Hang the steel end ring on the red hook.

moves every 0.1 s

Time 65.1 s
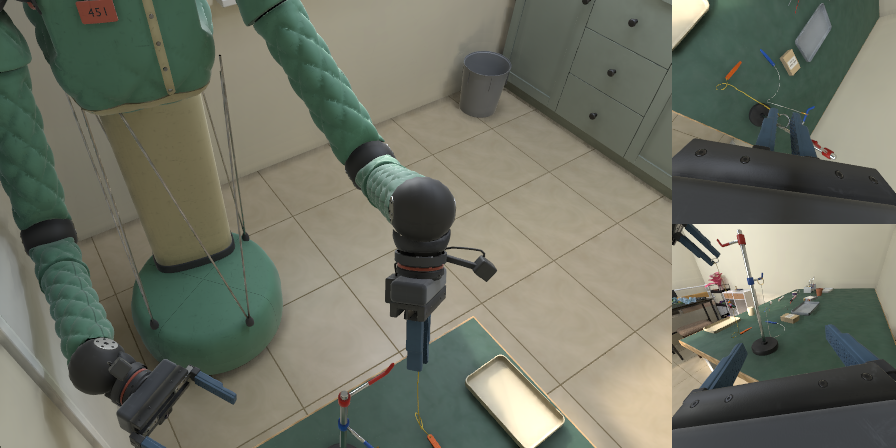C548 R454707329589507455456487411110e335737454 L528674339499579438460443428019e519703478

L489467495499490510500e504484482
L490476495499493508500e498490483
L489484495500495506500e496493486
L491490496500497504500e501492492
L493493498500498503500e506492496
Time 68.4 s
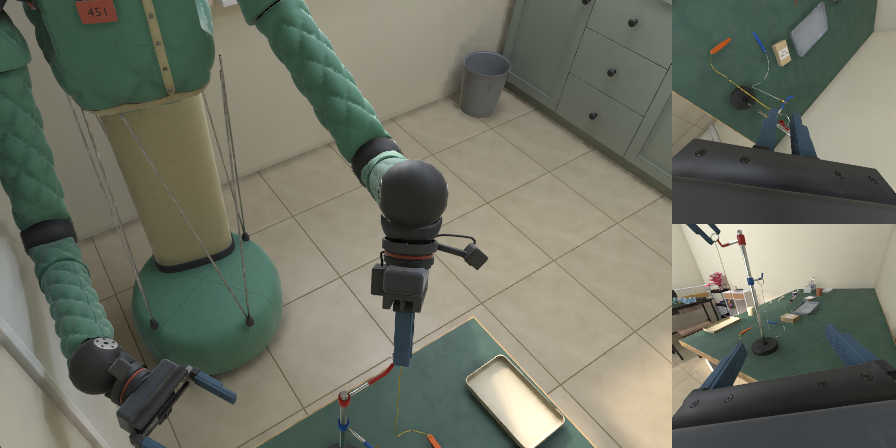C548 R454707329589507455456487411110e335737454 L522667336496578438476439425019e522697472

L492506496
L492506496
L492506496
L493504496
L494501497
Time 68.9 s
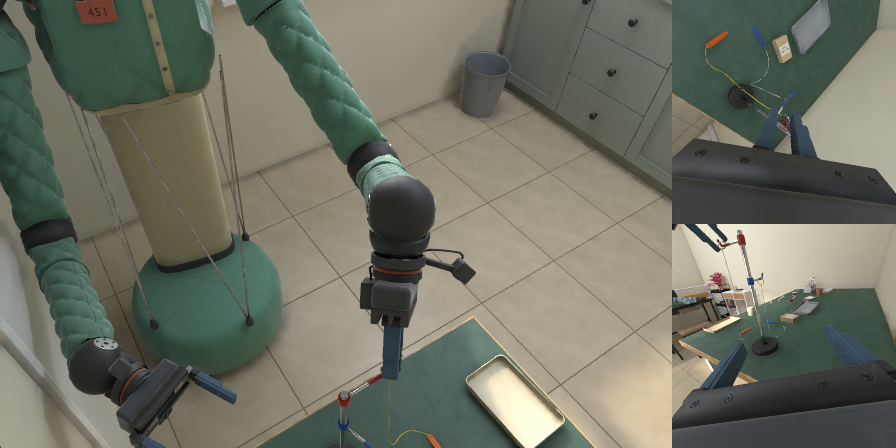C548 R454707329589507455456487411110e335737454 L518671333496578438476439425019e520698472

hold
L498499500
hold
hold
L498498501500499500517
hold
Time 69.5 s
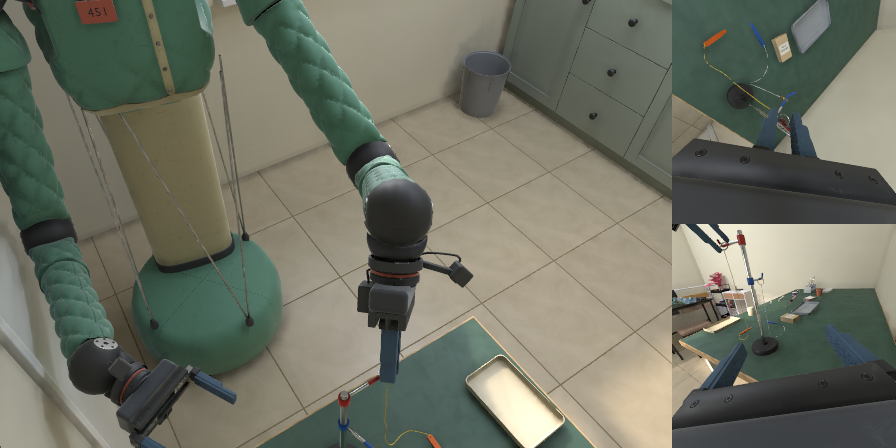C548 R454707329589507455456487411110e335737454 L518671333496578438476439425024e519698471

hold
hold
L499497501499500500506
L500493505
L500488510500500500503
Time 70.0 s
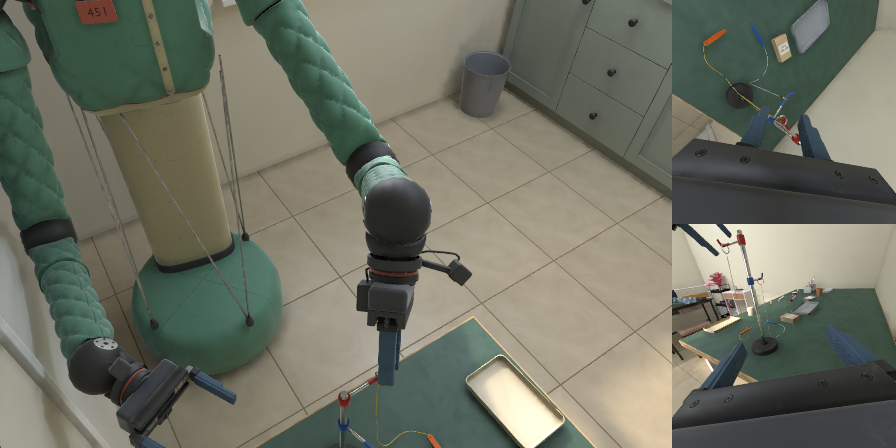C548 R454707329589507455456487411110e335737454 L518670333497578437477438425042e520699472

L502480516
L504473521500501500515
L508467526
L510465529500500500509e528482510
L509469527e529481511
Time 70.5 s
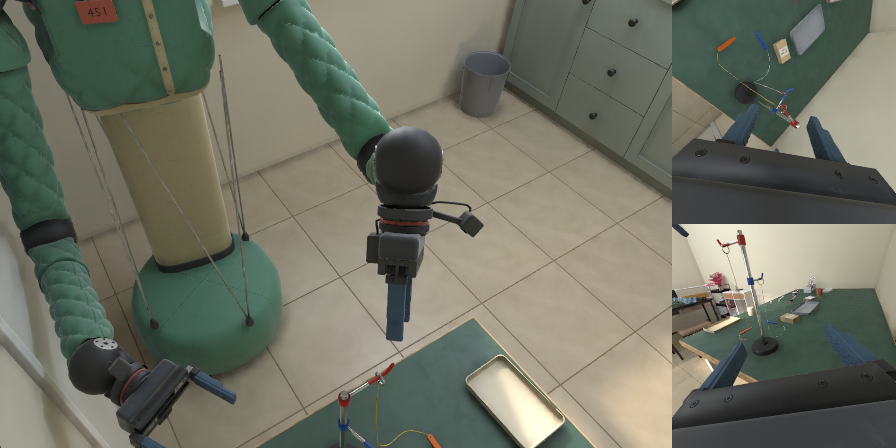C548 R454707329589507455456487411110e335737454 L521657344496578437477438425069e528694476

L508475522500500500503
L505482514
L502488508
R498499500 L500494504
hold
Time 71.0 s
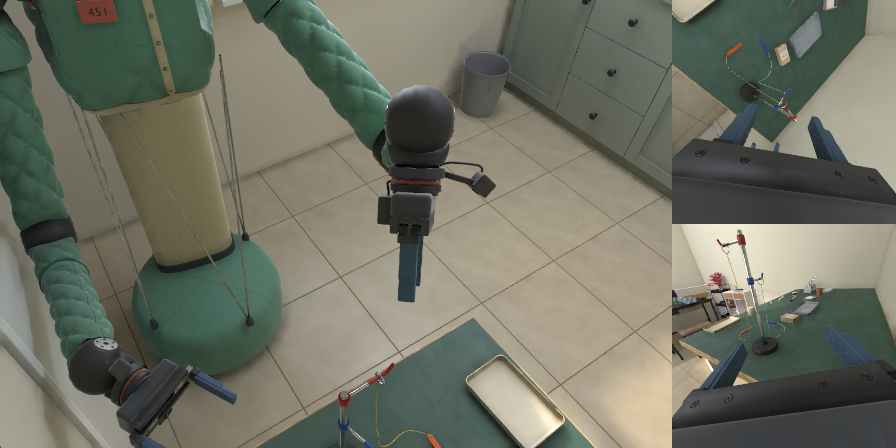C548 R454707329589507455456487411110e335737454 L524649351496577437477438425072e534691478

L499498501
hold
R499498501
hold
L498498501
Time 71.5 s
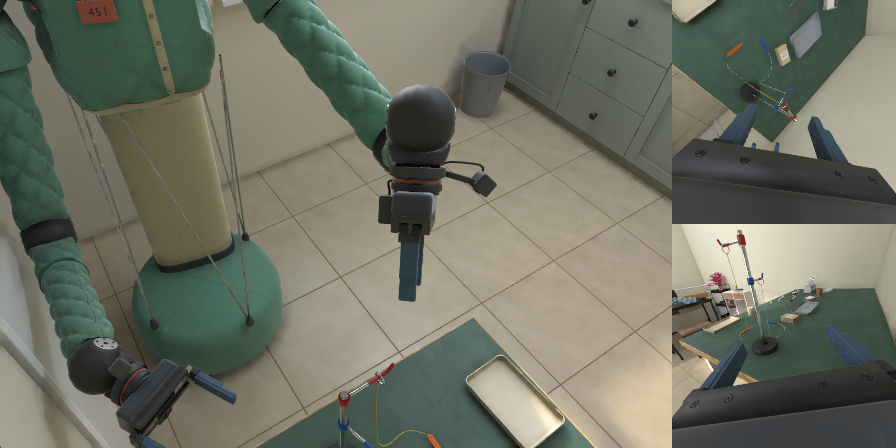C548 R454707329589507455456487411110e335737454 L524649351496578437477438425072e534691479

hold
L499498501
hold
hold
hold
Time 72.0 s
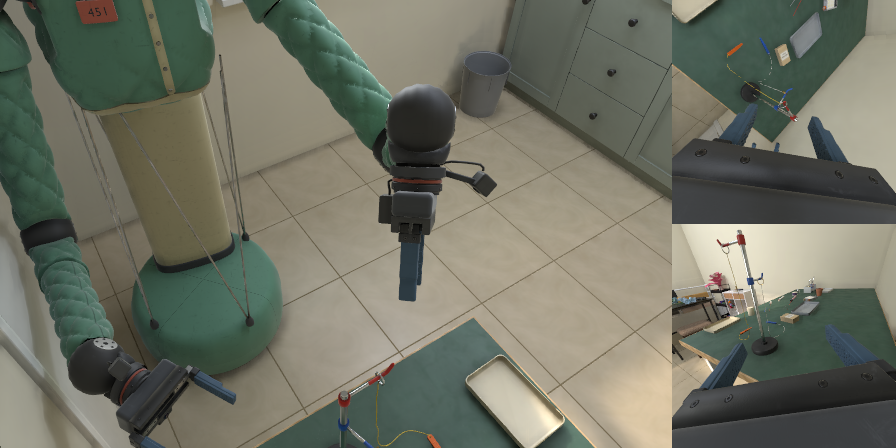C548 R454707329589507455456487411110e335737454 L524649351496578437477438425072e534691479

hold
hold
